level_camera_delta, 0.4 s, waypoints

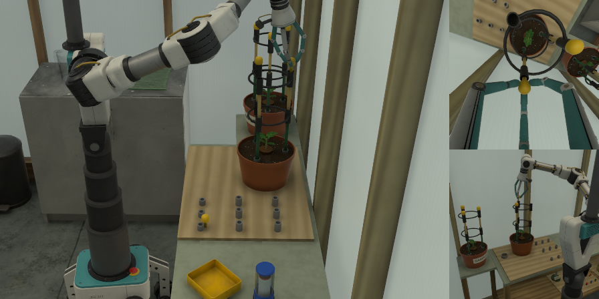R 229 780 1835, 24 97 9, 17 -14 98, 22, tips 0 -16 199, 15 9 199, -16 9 199. Base. Camera 2074, 0 52 85, 100 0 0

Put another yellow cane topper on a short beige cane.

R500522500500500500485t500512497i486490494m513493496 B500500500
